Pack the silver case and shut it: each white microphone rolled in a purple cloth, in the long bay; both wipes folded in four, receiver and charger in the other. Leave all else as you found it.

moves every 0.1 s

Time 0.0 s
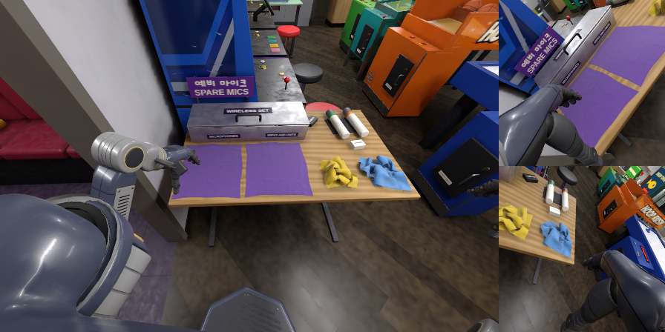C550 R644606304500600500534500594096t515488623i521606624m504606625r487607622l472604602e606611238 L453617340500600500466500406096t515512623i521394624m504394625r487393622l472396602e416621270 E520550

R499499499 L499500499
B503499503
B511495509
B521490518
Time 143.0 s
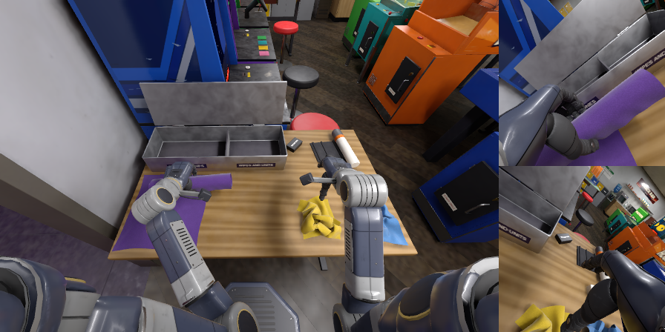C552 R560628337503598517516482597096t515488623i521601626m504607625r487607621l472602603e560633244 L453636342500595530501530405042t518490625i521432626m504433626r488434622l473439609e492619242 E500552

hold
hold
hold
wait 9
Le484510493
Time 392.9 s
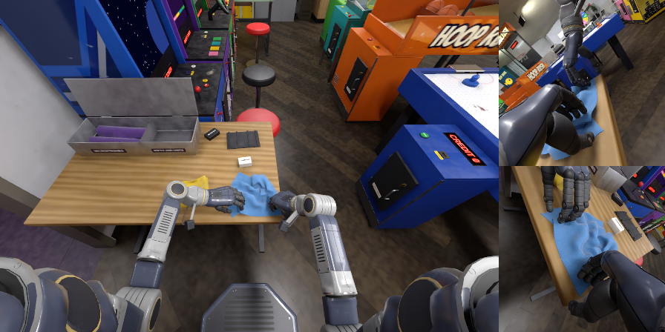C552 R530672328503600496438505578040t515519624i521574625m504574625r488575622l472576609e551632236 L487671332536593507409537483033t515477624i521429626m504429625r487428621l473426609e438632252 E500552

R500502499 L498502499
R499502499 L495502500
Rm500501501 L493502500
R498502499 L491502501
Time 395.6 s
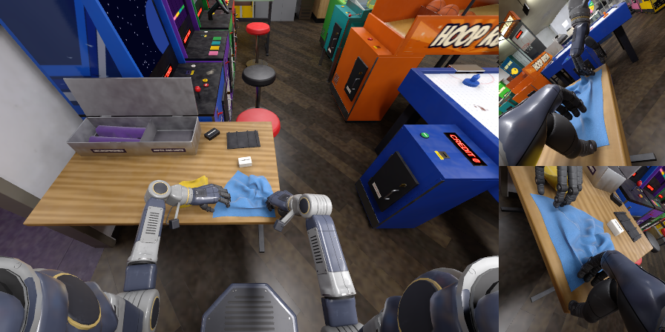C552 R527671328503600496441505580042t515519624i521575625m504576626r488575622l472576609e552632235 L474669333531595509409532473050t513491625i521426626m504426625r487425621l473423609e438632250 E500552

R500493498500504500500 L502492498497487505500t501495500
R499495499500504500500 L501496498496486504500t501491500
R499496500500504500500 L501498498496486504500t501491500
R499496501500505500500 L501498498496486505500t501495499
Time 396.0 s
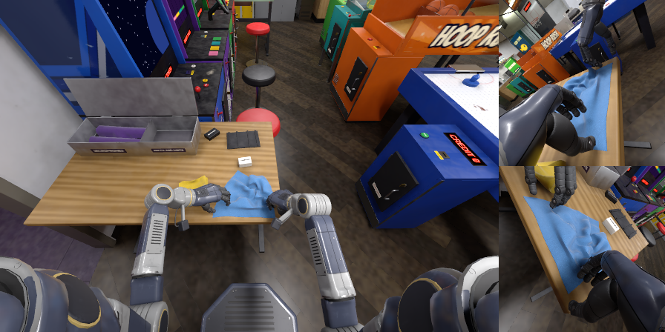C552 R527669328503600495446505584041t515519624i521574625m504575626r488575622l472576609e552632235 L474667333523597509415524453042t514483625i521426626m504426625r487425621l473423609e444633244 E500552

R498497501500505500500 L501498498496486505500
R498497501500505500500 L502498497497486504500
R498497501500505500500 L502498497497486504500
R498497501500505500500 L501499497496486504500
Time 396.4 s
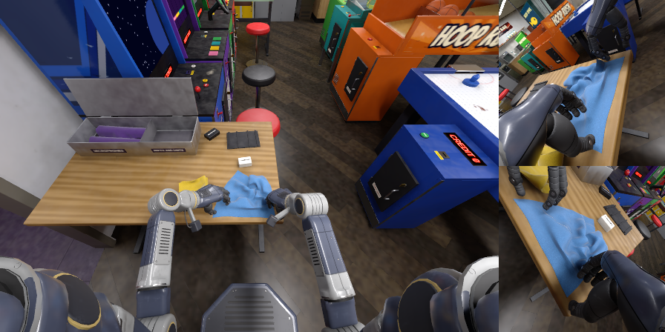C552 R526668329502600495453505588041t515519624i521574625m504575626r488575622l472576609e552632235 L474666332515599507426516434041t515481624i521426626m504426625r487425621l473423609e450633239 E500552

R497498501501505500500 L501499497496487504500
R497498501501505500500 L501499497496487505500
R497498501500505500500 L501499497496486505500
R498498501500505500500 L501499497496486504500
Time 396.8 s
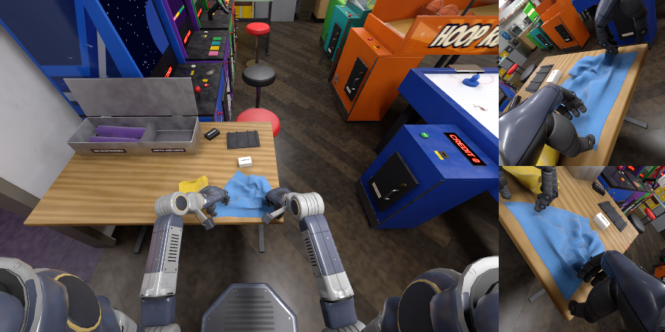C552 R525667330502600495460505591041t515519624i521574625m504575626r488575622l472576609e552632236 L474666331507600503441506420041t515481624i521426626m504426625r487425621l473423609e453632235 E500552

R499499500500505500500 L501499497496486504500
R499499500500505500500 L500500498496486504500
R499501500500504500500 L500500498496486504500
R500503500 L501500499497487504500
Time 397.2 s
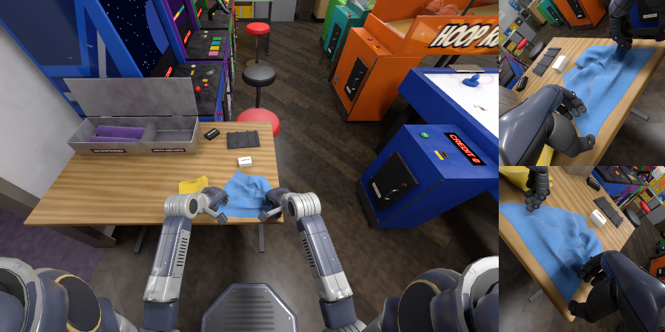C552 R524667330502600495465505594041t515519624i521574625m504575626r488575622l472576609e553632236 L474666330501600497459498409041t515481624i521426626m504426625r487425621l473423609e453632234 E500552

R500505499 L501502499497491503500
R500506499 L500505499498495502500
R500505499 L500508499499497501500
R500503499 L501509499
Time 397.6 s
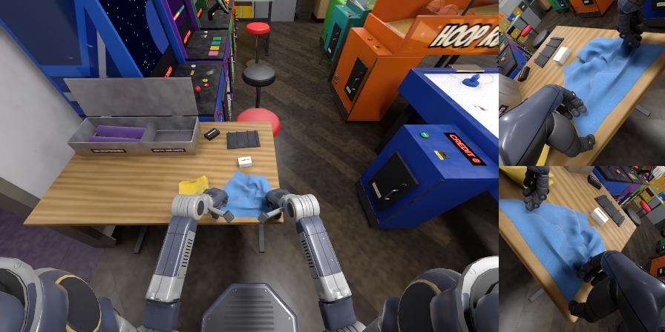C552 R524669330502600495465505594041t515519624i521574625m504575626r488575622l472576609e552632235 L474668330499600495466495406041t515481624i521426626m504426625r487425621l473423609e453632234 E500552

hold
L500502499
R500500499
hold
hold
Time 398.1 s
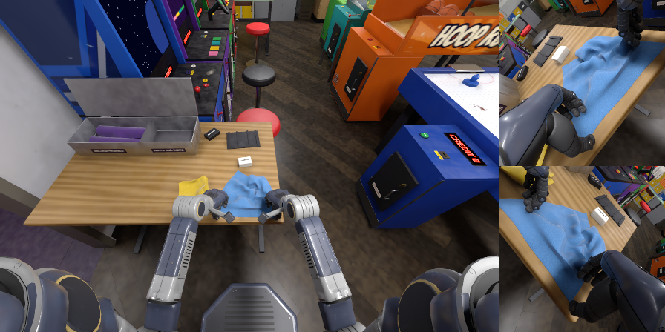C552 R524670330502600495465505594041t515519624i521574625m504575626r488575622l472576609e552632235 L474670330499600495466495406041t515481624i521426626m504426625r487425621l473423609e453632234 E500552

hold
L500499499
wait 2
R500502499 L500502499
R500505499 L500505499
R500507499 L500507499e505499498
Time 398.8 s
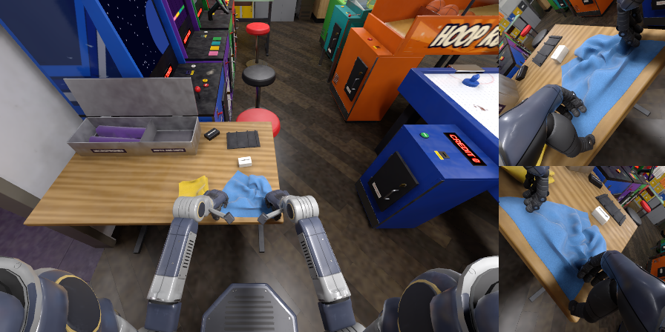C552 R524672330502600495465505594041t515519624i521574625m504575626r488575622l472576609e552632235 L474672330499600495466495406041t515481624i521426626m504426625r487425621l473423609e453632233 E500552

R500506499 L500506499
R500504499
L500502499
hold
hold
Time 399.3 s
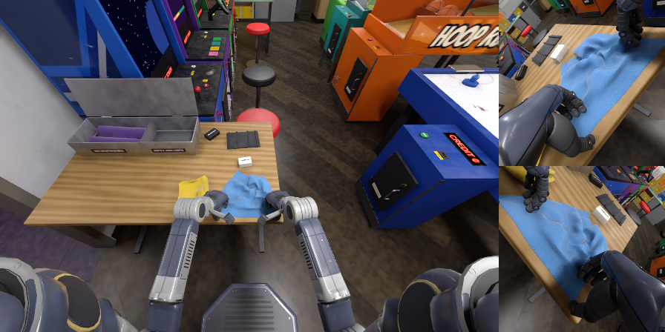C552 R524673330502600496465504594041t515519624i521574625m504575625r488575622l472576609e552632234 L474673330499600496466495406040t515481624i521426625m504426625r487425621l473423609e455632233 E500552

R500502496 L500502496i500499500
R500502493 L500501493m500499500
R500502490 L500502490
R500502487m500499500 L500502487
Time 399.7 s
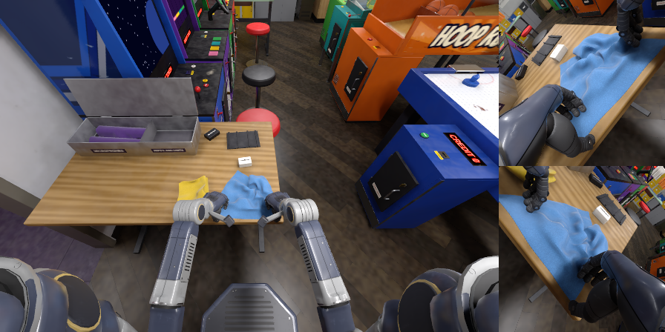C552 R524673328502600496465504594041t515519624i521574625m504575625r488575622l472576609e550632232 L474673328499600496466496406041t515481624i521425625m504425625r487425621l473423609e457631231 E500552

R500502486i499500501 L500501486
R500502486 L500501486
R500502487 L500502487
R500502486 L500502487i500502499
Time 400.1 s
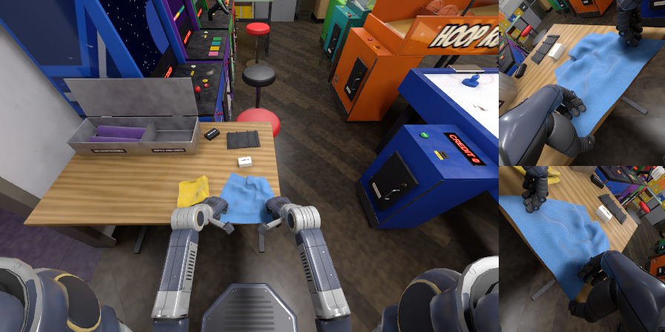C552 R524672324501600496466504594041t515519624i520576626m504574625r488575622l472576609e547630226 L474673323499600496466496406041t515481624i521424625m504425625r487425621l473423609e462629225 E500552

R500502486m500501500 L500501487
R500502486i501498499 L500501486i500502500
R499502488i501497499 L500501487
R499502489 L500501489i500500501m501500501
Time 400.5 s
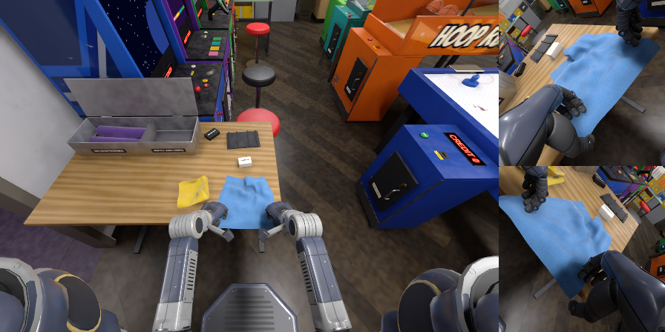C552 R524673319501600496466504594041t515519624i521574625m504575625r488575622l472576609e544628221 L474673318499600496466495406040t515481624i521426625m504425625r487425621l473423609e466627220 E500552

R500502491 L500501492
R500502494 L500501494
R500502496 Lm500501500
hold
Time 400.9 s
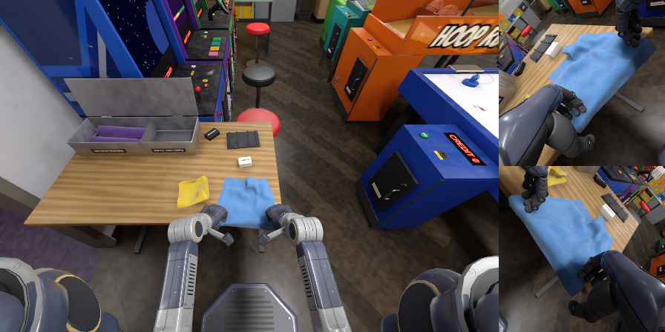C552 R524673317502600496466504594040t515519624i521574625m504575625r488575622l472576609e543627219 L474673316499600496466495406041t515481624i521426626m505425625r487425621l473423609e468625218 E500552

hold
Rm500499501 Li500500499
Lm499500500
Ri501500500
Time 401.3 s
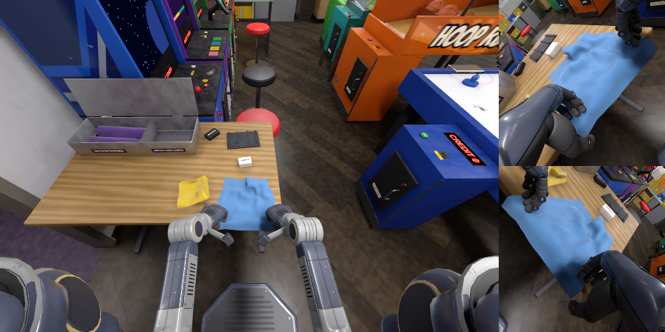C552 R524673316502600496466504594040t515519624i521573625m504574625r488575622l472576609e543627219 L474673316499600495466495406040t515481624i521426625m504426625r487425621l473423609e468625218 E500552

Ri500501500 L499501499
hold
Rm500501500 Li500500501
hold
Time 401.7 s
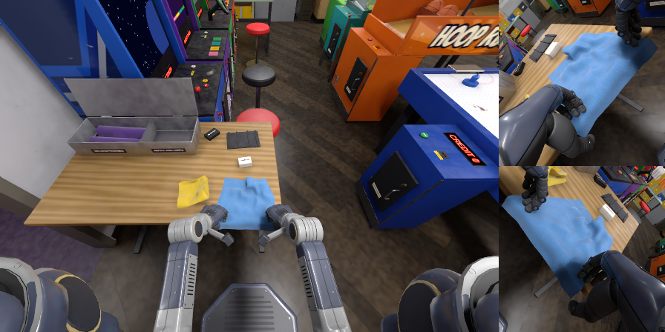C552 R524673316502600496465504594040t515519624i521574625m504574625r488575622l472576609e543627219 L474673316499600495466495406040t515481624i521426625m504426625r487425621l473423609e468625218 E500552

hold
hold
Ri500500501
Rm500501501
hold
Ri500501500 Li500499500m500499501
hold
Lm501499501
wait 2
R499502500 L500502501m500499500
R499502501 L500502503
R500502502 L500501504
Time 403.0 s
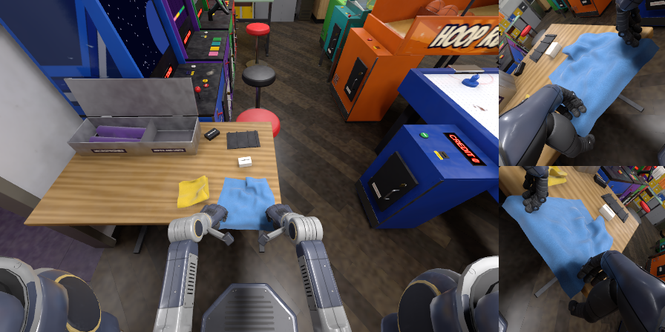C551 R524673317502600496465504594040t515519624i521574625m504574625r488575622l472576609e543628219 L474673317499600495466495406040t515481624i521426625m504427625r487425621l473423609e467626219 E500552

R500502503 L499501505i500499500m500498501
Rm500502500
Ri500502500 Li500498500
Lm499497500
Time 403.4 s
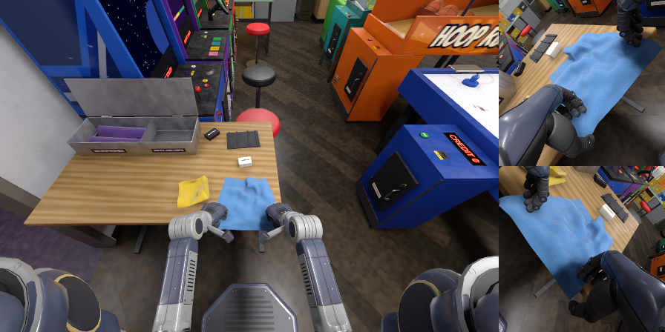C552 R524673318502600496465505594040t515519624i521573625m504574625r488575622l472576609e544628220 L474673318499600495466495406040t515481624i521426625m505427625r487425621l473423609e466627220 E500552

hold
Rm500502501
hold
Lm500499501
Ri500502500
hold
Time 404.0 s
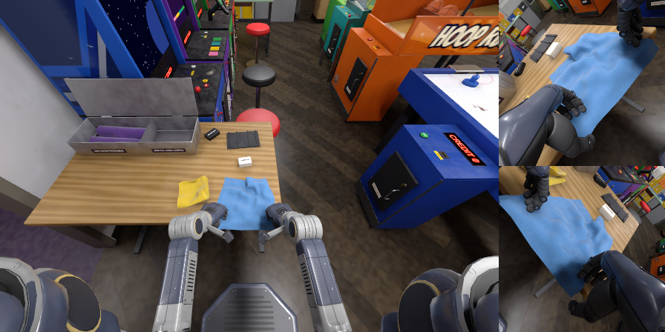C552 R524673318502600496465505594040t515519624i521574625m504574625r488575622l472576609e544628220 L474673318499600495466495406041t515481624i521425625m504425625r487425621l473423609e466627220 E500552

Ri500502500 Le490503500
Lm500499501e482504500
Le481504501
Ri500501501 Le483503501
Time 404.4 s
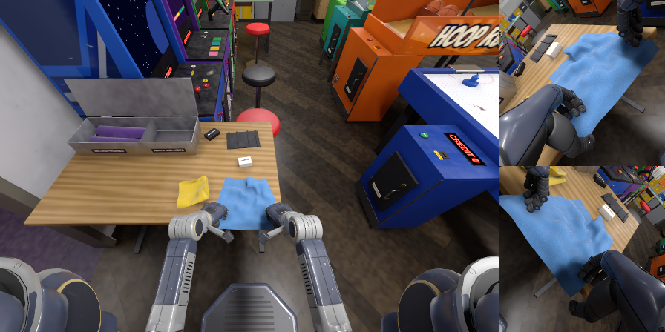C552 R524673318502600496465505594041t515519624i521575625m504574625r488575622l472576609e544628220 L474673318499600496466495406041t515481624i521425625m504425625r487425621l473423609e461628220 E500552

Le484503502
Li500501500e485503502
Le486502502
Ri500501500 Le486502502
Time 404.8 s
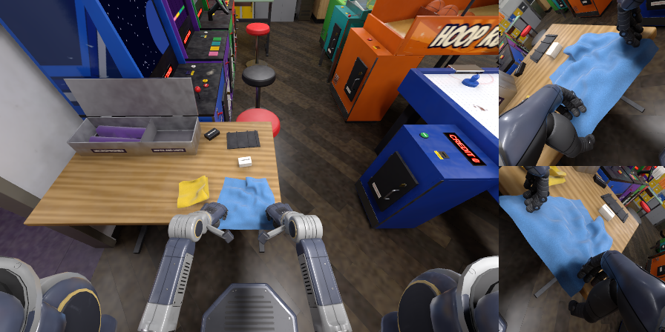C552 R524672318502600496465504594041t515519624i521575626m504575625r488575622l472576609e544628220 L474672318499600496466495406041t515481624i521426625m504425625r487425621l473423609e454629221 E500552

R500501499t500496500i500506500m500507500r500505500l500505500 L500500499t500505500i500494500m500493500r500494500l500494500
R499496499t500493500i500510500m500511500r500508500l501506500e497500500 L499496499t500507500i500492500m500490500r500493500l500492500e493501502
R498492498500500500500i500511500m500511500l500506500 L499492498500500500500m500490500l500494500
R498492496503500501500i500504500m500504500l500504500 L499491497504501499500m500496500
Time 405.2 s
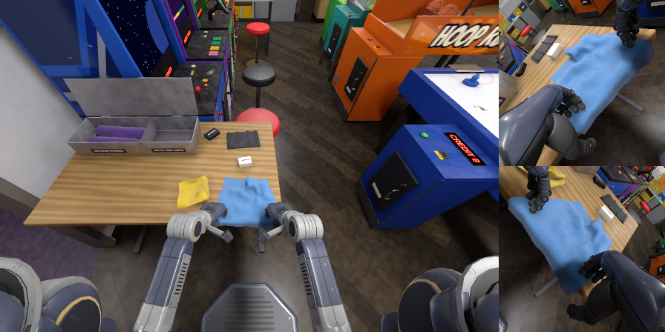C552 R524671317502600496466505594056t515513624i521584626m504584625r488582622l473582609e543628220 L474671317499600495466495406054t515487624i521419625m504416625r487419621l473416609e451629221 E500552

R497495494507500503500i500499500m500498500 L498495495507500498500m500501500
R498498493510500504500i500497500 L498498493510500496500m500503500
R499500493511500504500 L498500492511500496500
R499502493511500504500m500499500 L499502492511500496500
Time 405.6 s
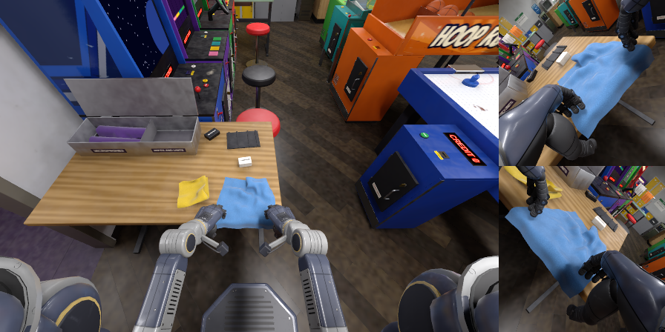C552 R523670315496599511466488593056t515512624i521582626m504583626r488582622l472585609e539623211 L473670316504599511466511407055t515488624i521418625m504418626r487418621l473416609e453625211 E500552

R499503494511500504500 L499502493511500496500
R499503494511500504500 L499503493512500496500
R499503494512500504500 L499503494512500496500
R499503495512500504500 L499503495511500496500
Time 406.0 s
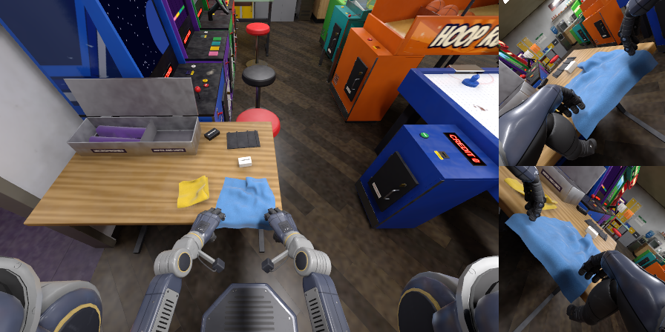C552 R522671314490595528467470590056t515512624i521582626m504582626r488582622l472585609e542618202 L473671314510595528467530410055t515488624i521418625m504418626r487418621l473416609e450619202 E500552

R500504496511501504500 L498503496511500496500
R501504498511501504500 L498505496511500496500
R501505498511500504500 L498505498511500496500
R501506498511500504500 L498507499511499496500
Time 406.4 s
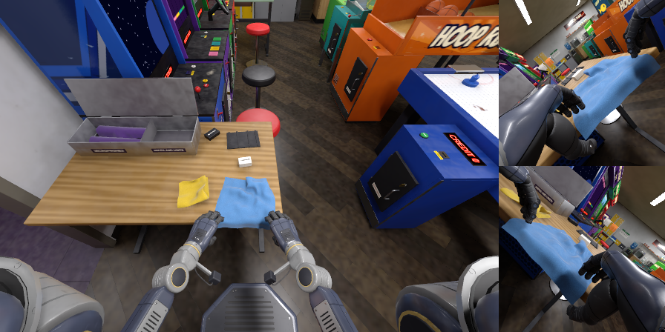C551 R522672313484589543470454583056t515512624i521582626m504582626r488582622l472585609e558617199 L472672313516589543470546417055t515488624i521418625m504418626r487418621l473416609e433616200 E500552

R501508499511500504500 L498508499511499496500
R500508499511500504500 L498508499512500496500
R500507500512500504500 L498507500512500496500
R500507500512500504500 L499506500512500496500
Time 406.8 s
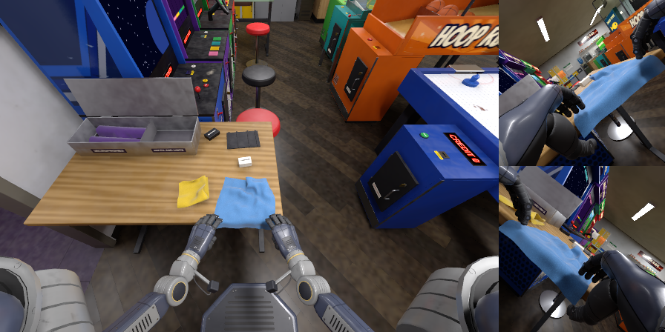C552 R522676314479579558473438574056t515512624i521582626m504582626r488582622l472585609e581617208 L471676313521579558473561426055t515488624i521418625m504418626r487418621l473416609e412613210 E500552

R500506500511500504500 L499505500511500496500
R500504501509500503500 L500504501510500497500
R499503503507500502500 L501503503507500498500
R496502508504500501500 L504502508504500499500
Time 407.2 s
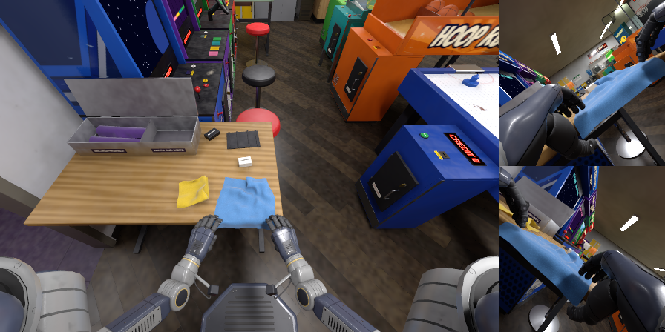C552 R522677315476570567476429566056t515512624i521582626m504582626r488582622l472585609e585619215 L471677315524570567476572434055t515488624i521418625m504418626r487418621l473416609e409615217 E500552

R495500513 L505501513
R496500512 L504500512500500500500e503506509
R497500508500500500500 L503499509
R499500504
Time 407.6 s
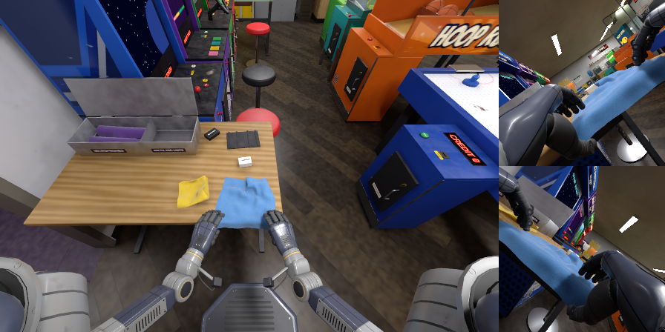C552 R520677320475570568476428565056t515512624i521582626m504582626r488582622l472585609e583621217 L473677320525569568476572435055t515488624i521418625m504418626r487418621l473416609e411618220 E500552

L501500500
hold
hold
R499499497t500495500i500505500m500505500r500505500l500505500 L500498499t500505500i500495500m500495500r500495500l500495500
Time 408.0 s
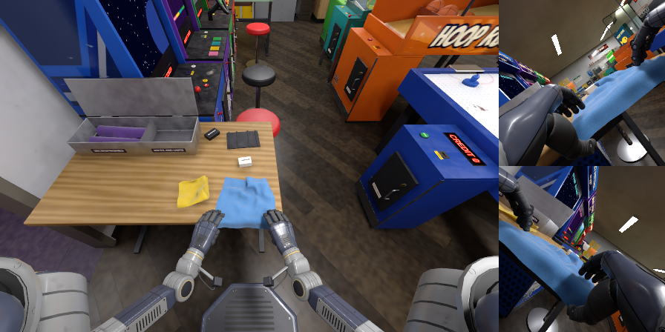C552 R520677320476570568476428565056t515512624i521582626m504582626r488583622l472585609e582622218 L473677320524569568476572435055t515488624i521418625m504418626r487418621l473415609e411618220 E500552

R498499495t500491500i500508500m500508500r500508500l501505500 L501497498t500509500i500492500m500492500r500491500l500492499
R499501496t500492500 L501500499
R499504499l500503499 L500503502i500496500
R499506502 L500504504t500501500
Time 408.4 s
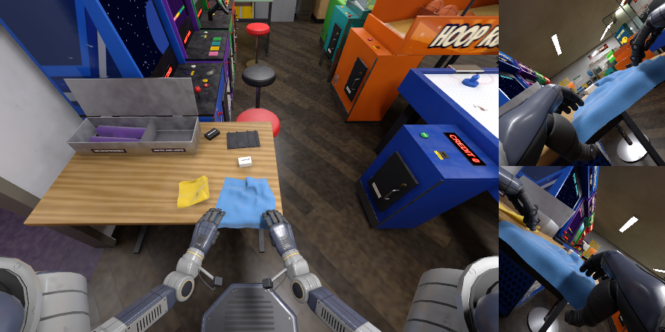C552 R519678319476570568476428565072t515503624i521590626m504590626r488590622l473591609e582622217 L473677320524569568476572435072t515497624i521410625m504410626r487409621l473408608e411618221 E500552

R500505505 L500503505
R501503507 L500501506
R501501508 L500500507
R500499508 L500499506
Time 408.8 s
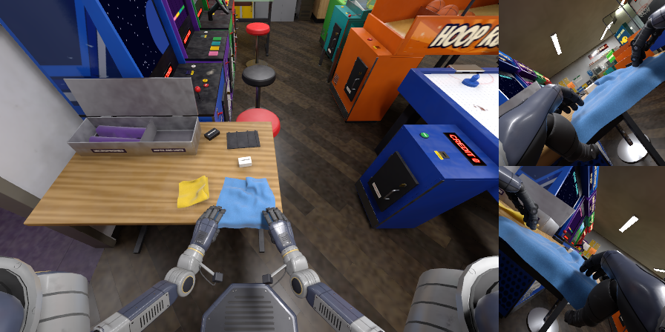C552 R520679322476570568476428565072t515503624i521590626m504590626r488590622l472592608e581623219 L473678323524569568476572435072t515497624i521410625m504410626r487409621l473408608e412619222 E500552

R499499507 L500499505
R500499506 L500499504
R501499504 L500499503
hold
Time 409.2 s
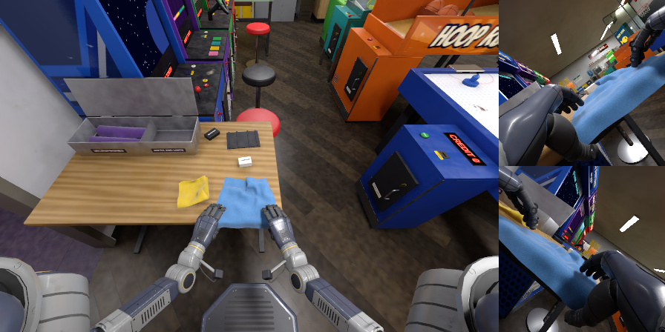C552 R520679325476570567476428565072t515503624i521590626m504590626r488590622l472592608e580624221 L473678325524570568476572435072t515497624i521410625m504410626r487409621l473408608e413620223 E500552

hold
hold
R500500499502500501500 L500500499502500499500
R500500498504500501500 L500500498503500499500
R501499498505500502500 L499499497505500498500
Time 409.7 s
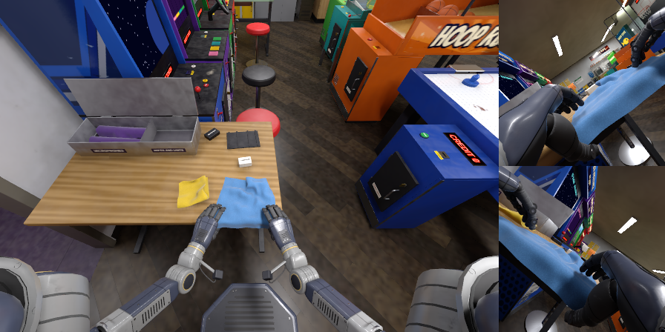C552 R520679325475567569477426563072t515503624i521590626m504590626r488590622l472592608e580624221 L473678325525568569477574436072t515497624i521410625m504410626r487409621l473408608e412620224 E500552

R501498497507500503500e504501507 L499499497506500498500
R501498497507500503500 L500499496507500498500
R501497496507500502500 L500498496507500497500
R501496496507500502500 L499497496507500497500
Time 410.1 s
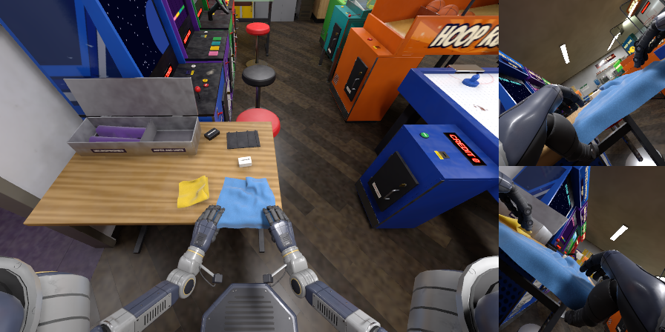C552 R520678324473559576480419555072t515503624i521590626m504590626r488590622l472592608e581624224 L472677324527560576480580444072t515497624i521410625m504410626r487409621l473408608e413621225 E500552

R501495495506500502500 L499496496507500498500
R501494495505500502500 L500495496505500498500
R501492495504500502500 L500493496504500499500
R501491495503500501500 L499492496503500499500
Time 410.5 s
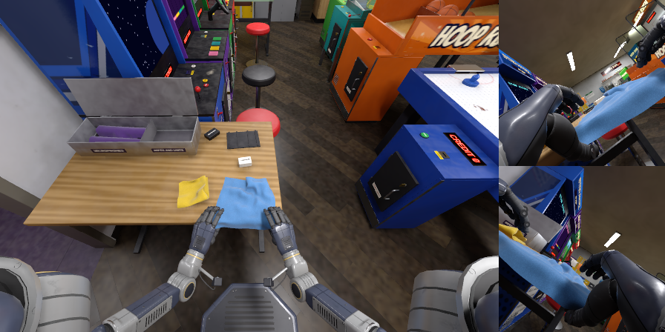C552 R520675322471552580482415549072t515503624i521590626m504590626r488590622l472592608e582624224 L472674322529552580482585451072t515497624i521410625m504410626r487409621l473408608e413621226 E500552

R500490496502500501500 L500491495503500499500
R500491496 L500491495
R500491495501500500500 L500491496
R500492496 L500492497
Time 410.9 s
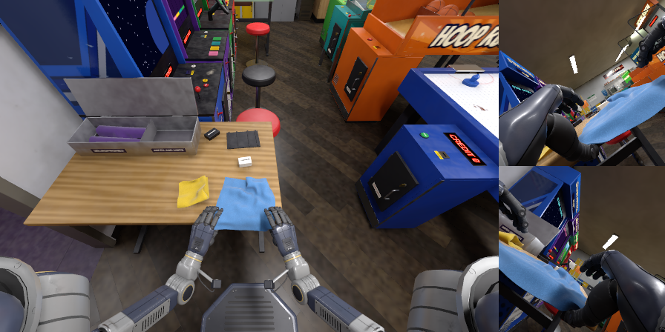C552 R520671320470550581483413547072t515503624i521590626m504590626r488590622l472592608e583623222 L472671321529550581483587453072t515497624i521410625m504410626r487409621l473408608e412620224 E500552

R500493497 L500493497e494496499
R500494497 L500495497
R500496498 L500496498
L500498499
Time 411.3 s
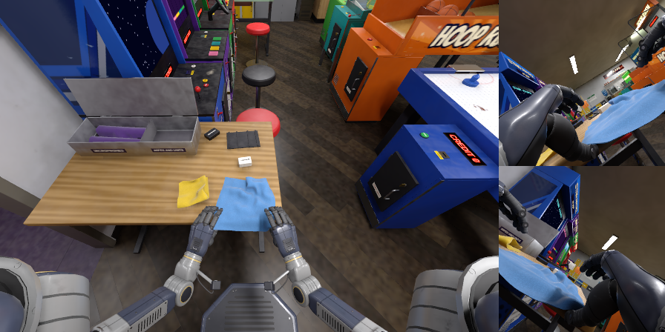C552 R520668320471550582483413547072t515503624i521590626m504590626r488590622l472592608e584622221 L472668320529550581483587453072t515497624i521410625m504410626r487409621l473408608e410618223 E500552

R500499499
hold
hold
R501501499t500504500i500498500m500496500r500496500l500496501 L500500499t500495500i500505500m500504500r500504500l500504501
R501502499499500500500t500505500i500497500m500495500r500495500 L500501498t500494500i500506500m500505500r500505500l500505501
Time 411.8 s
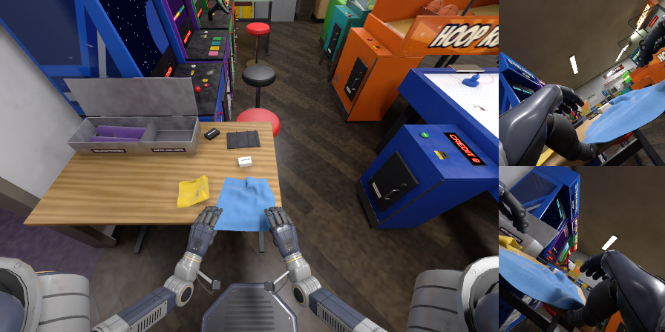C552 R520669319471550581483413547069t515505624i521589626m504588626r488588622l472590609e584622220 L472668320529550581483587453067t515494624i521412625m504412626r487411621l473412609e410618223 E500552

R501502498t500505500i500497500m500495500l500494501 L499502498499500500500t500494500i500506500m500505500r500505500l500505500
Rt500504500i500497500m500495500r500495500l500495500 L499502498t500495500i500505500m500505500r500505500l499500499
R500502498t500504500i500497500m500495500r500495500l500495500 L500502498t500495500i500505500m500505500r500505500l499498499
R500502498499500499500t500504500i500497500m500495500r500495500l500496500 L500502498t500496500i500505500m500505500r500505500l499497498
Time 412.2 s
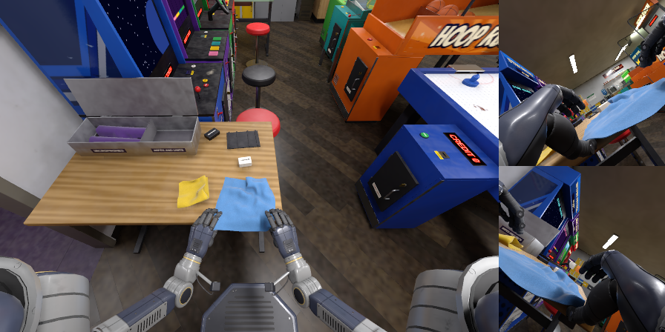C552 R521669319471551581483414548060t515509624i521586626m504582626r488583622l472583609e584622220 L472669319529551581483586452055t515488624i521418625m504418626r487417621l474417611e410618223 E500552

R501501499t500504500i500496500m500495500r500495500l500496500 L500502499499500501500t500496500i500505500m500505500r500505500l499497498
R501501499t500504500i500496500m500495500r500495500l500496500 L500502499t500496500i500505500m500505500r500505500l499496498
R500502498t500504500i500496500m500495500r500495500l500496500 L499501498t500496500i500505500m500505500r500505500l499492498
R500502498499500500500t500504500i500496500m500494500r500495500l500496500 L499501498499500500500t500496500i500505500m500506500r500505500
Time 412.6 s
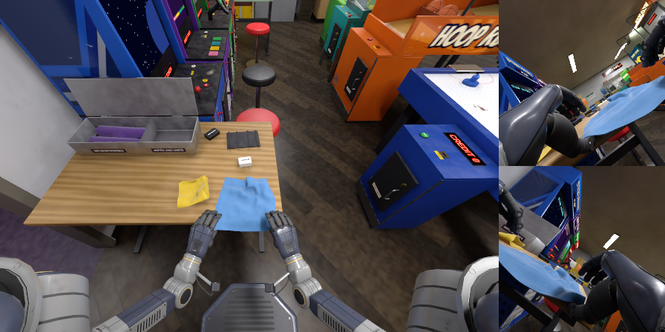C552 R521670318471552581482414549049t515514624i521581626m504576626r488577622l472578609e584622220 L472670319529552580482586451044t515484624i521425625m504424626r487423622l473416611e410618223 E500552

R501502499t500504500i500495500m500494500r500495500l500496500 L500502498t500496500i500505500m500506500r500505500
R501502498t500504500i500495500m500494500r500495500l500496500 L500502498t500496500i500505500m500506500r500505500
R500502498t500504500i500494500m500494500r500495500l500495500 L500502498t500496500i500505500m500506500r500505500
R500502498499500500500t500504500i500494500m500494500r500495500l500496500 L500502498499500500500t500496500i500505500m500506500r500505500
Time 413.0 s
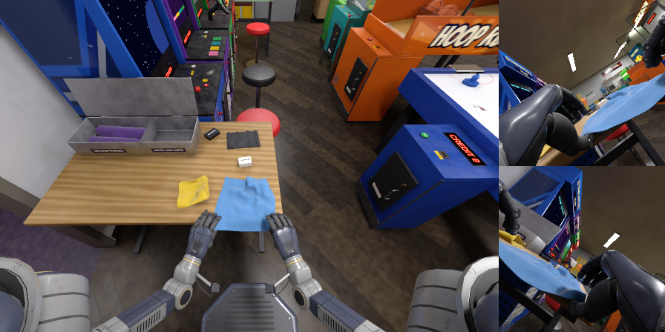C552 R521671318471553580482415550036t515519624i521574626m504568626r488570622l472572609e584622220 L471671318529553580482585450031t515479624i521432625m504433626r487430622l473410609e410618223 E500552

R501502499t500505500i500494500m500494500r500495500l500495500 Li500505500m500506500r500505500
R501502499t500505500i500493500m500494500r500495500l500495500 L500501499t500497500i500505500m500506500r500505500
R501501498499500499500t500505500i500493500m500494500r500495500l500495500 L499502498t500497500i500505500m500506500r500505500
R500501498t500505500i500493500m500494500r500495500l500494500 L499502498499500501500t500496500i500505500m500506500r500505500
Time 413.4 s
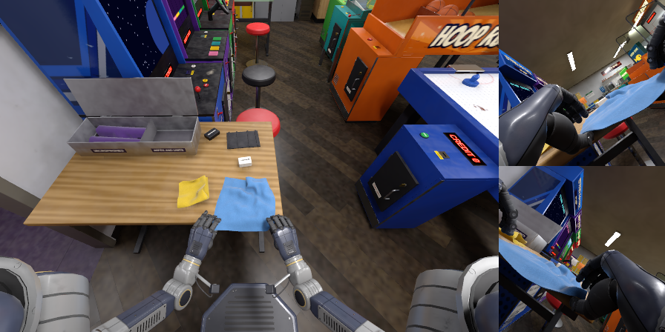C552 R521672317472554579481416551023t515525625i521565626m504560626r488563622l472566609e585622220 L471672317529554579482584450021t515475624i521438625m504440626r487436622l472410609e410618223 E500552

R501502498t500505500i500493500m500494500r500495500l500494500 L500502498t500496500i500505500m500506499r500505500
R501502498t500505500i500493500m500494500r500494500l500494500 L500502498t500496500i500505500m500506499r500505500
R500502498499500500500t500505500i500493500m500494500r500494500l501494500 Lt500496500i500505500m500505500r500505500
R500502498t500506500i500493500m500494500r500494500l501494500 L500501499499500500500t500496500i500505500m500505500r500505500
